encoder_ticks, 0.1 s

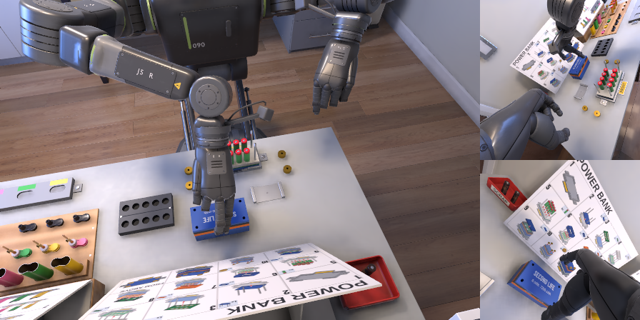R joints 127 16 -115 89 76 -71 71, 606 -62 115, 1 -21 -98, 100 2 0, 96, tips 15 -11 123, 23 106 124, 6 106 125, -10 41 66, -21 39 59. L joints 132 66 -98 123 96 -67 28, 444 201 187, 0 0 -100, -84 54 0, 15, tips 15 -26 124, 15 -68 125, 6 -43 74, -10 -40 66, -21 -39 59. Torso joints 173. Base. Camera 899 -52 669, -57 8 -82, 19 98 -3
3489,2229,743,3056,2915,1237,2853,96,15,-11,123,23,106,124,6,106,125,-10,41,66,-21,39,59,3547,2794,937,3451,3137,1284,2366,15,15,-26,124,15,-68,125,6,-43,74,-10,-40,66,-21,-39,59,173,0,0,2048

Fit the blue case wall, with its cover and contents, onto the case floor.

3472,2229,736,3062,2895,1246,2869,81,15,3,124,23,96,125,6,96,125,-10,41,67,-21,39,59,3547,2793,937,3451,3137,1284,2366,14,15,-26,124,15,-67,125,6,-43,74,-10,-40,66,-21,-39,59,173,0,0,2048
